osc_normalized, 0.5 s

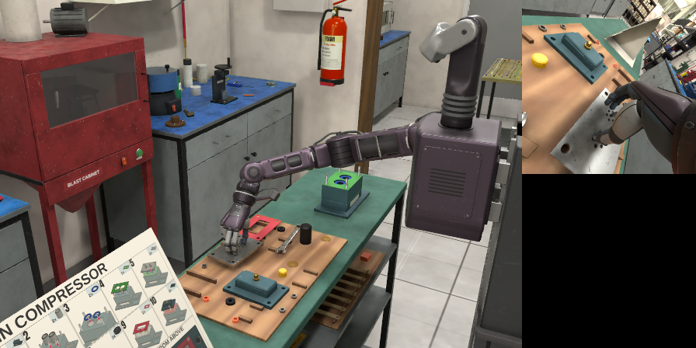R 555 4 43, 0 0 -100, 6 100 0, 47, tips 12 8 104, 20 68 105, 6 68 106, -8 34 56, -18 32 50. Base. Camera -15 1079 775, 39 -83 -39, -91 -42 0

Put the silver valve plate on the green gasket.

[0.007, 0.044, 0.143, -0.085, 0.019, -0.028, -0.45, 0.011, -0.032, 0.000, 0.000, 0.043, 0.000, 0.000, 0.044, 0.000, 0.000, 0.000, 0.000, 0.000, 0.000, 0.000, 0.000, 0.000, 0.000]
